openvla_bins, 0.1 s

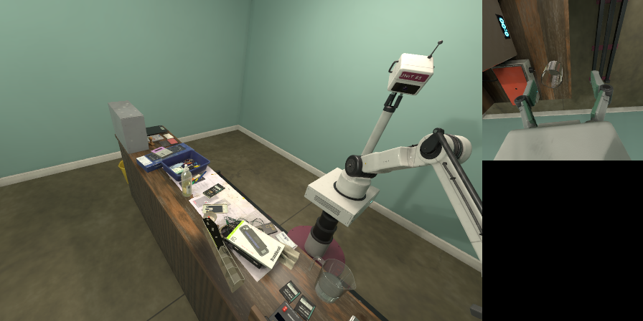R 679 577 562, -11 84 53, 70 -31 64, 105. Base. Camera 902, 10 -84 -53

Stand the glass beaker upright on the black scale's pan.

127 143 126 128 128 128 221 128 128 128
